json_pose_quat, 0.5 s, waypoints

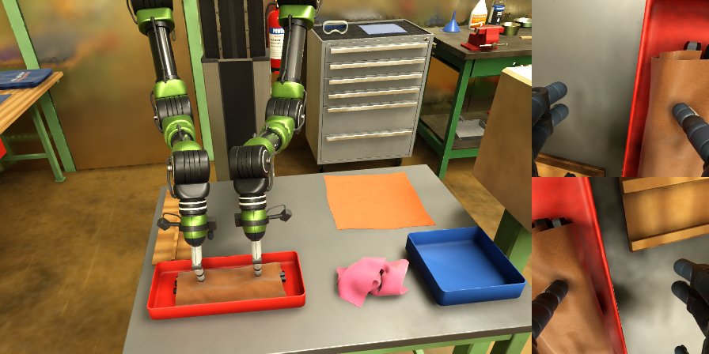R 661 -32 896, -21 0 -98, -98 -3 21, 100, tips 0 -60 145, 12 58 147, -12 57 147. L 646 95 896, -20 -2 -98, 97 10 -20, 100, tips 0 59 145, 12 -58 147, -12 -58 147. Base. Camera 1353 162 1560, -84 -4 -54, -3 100 -4
{"right": {"position": [0.661, -0.032, 0.896], "rotation": [0.072, 0.714, -0.692, -0.074], "gripper": 0.100, "thumb": [0.000, -0.060, 0.145], "index": [0.012, 0.058, 0.147], "middle": [-0.012, 0.057, 0.147]}, "left": {"position": [0.646, 0.095, 0.896], "rotation": [0.070, -0.668, -0.737, 0.075], "gripper": 0.100, "thumb": [0.000, 0.059, 0.145], "index": [0.012, -0.058, 0.147], "middle": [-0.012, -0.058, 0.147]}, "base": [0.000, 0.000, 0.000]}

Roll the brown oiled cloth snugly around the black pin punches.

{"right": {"position": [0.650, -0.034, 0.895], "rotation": [0.074, 0.714, -0.693, -0.076], "thumb": [0.000, -0.059, 0.146], "middle": [-0.012, 0.058, 0.147]}, "left": {"position": [0.634, 0.092, 0.895], "rotation": [0.072, -0.668, -0.737, 0.077], "gripper": 0.099, "thumb": [0.000, 0.059, 0.146], "index": [0.012, -0.057, 0.146]}}
